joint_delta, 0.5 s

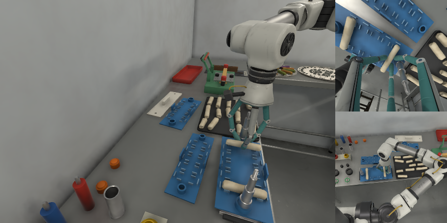R joints 114 57 -111 118 -85 81 -36, 440 -196 56, 0 0 -100, 8 -100 0, 21, tips 0 -20 199, 13 9 198, -13 9 198. Torso joints 260. Base. Camera 488 263 414, 35 -78 -52, -92 -40 -2

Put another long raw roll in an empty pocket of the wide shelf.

R486499495498487488501485t500504499i497497499m502497499 B500500500
